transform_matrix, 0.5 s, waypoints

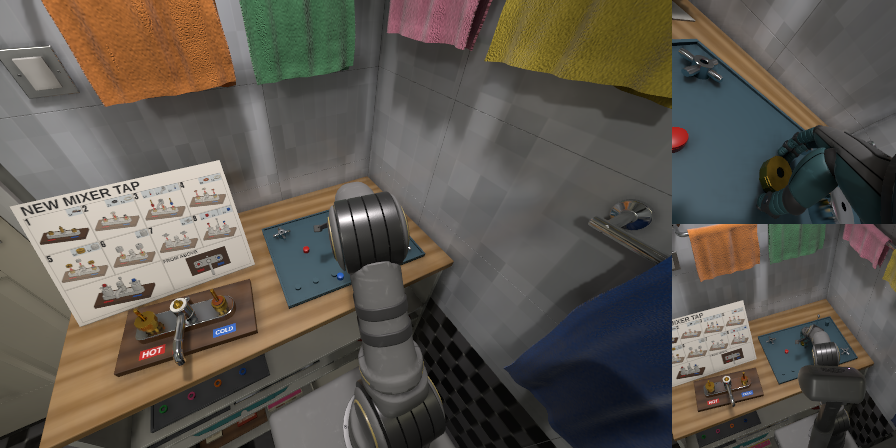R 539 -138 21, 0 1 -100, 96 -28 0, 50, tips 13 8 104, 20 71 106, 5 70 105. Base. Camera 13 122 624, 65 -32 -69, -45 -90 0
matrix: 0.282 0.959 -0.002 0.539 0.959 -0.282 0.006 -0.138 0.005 -0.004 -1.000 0.021; gripper: 0.050; thumb: 0.013 0.008 0.104; index: 0.020 0.071 0.106; middle: 0.005 0.070 0.105
base: 0.000 0.000 0.000

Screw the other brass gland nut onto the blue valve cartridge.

matrix: 0.282 0.960 -0.002 0.539 0.959 -0.282 0.006 -0.138 0.005 -0.004 -1.000 0.022; gripper: 0.034; thumb: 0.013 0.016 0.104; index: 0.020 0.063 0.106; middle: 0.005 0.061 0.105
